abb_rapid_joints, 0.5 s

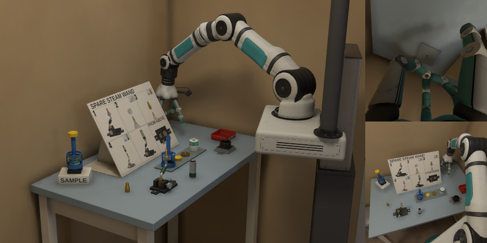R joints 35 55 68 0 49 -78, 639 -407 92, 11 -7 -99, 73 68 3, 13, tips 0 -14 132, 99 -32 140, 9 13 132, -8 12 132, -103 -33 138. Torso joints 698. Base. Camera 10 1860 814, 22 -93 -31, -97 -24 1
MoveAbsJ [35.2,55.5,67.9,0.2,49.0,-78.4], vmax, fine, tool0;
g_MoveTo 13.4;
Set_thumb [0.0,-14.3,132.0];
Set_index [98.5,-31.8,139.6];
Set_middle [9.2,12.7,131.8];
Set_ring [-8.3,11.5,132.0];
Set_little [-102.8,-33.3,137.9];
Set_torso [697.7];
Set_base [0.0,0.0,0.0];

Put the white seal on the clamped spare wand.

MoveAbsJ [35.3,28.9,102.6,-0.2,23.9,-84.3], vmax, fine, tool0;
g_MoveTo 0.0;
Set_thumb [0.0,-11.5,130.3];
Set_index [93.7,-30.3,142.7];
Set_middle [7.9,10.6,130.5];
Set_ring [-6.9,9.8,130.6];
Set_little [-97.4,-32.0,141.6];
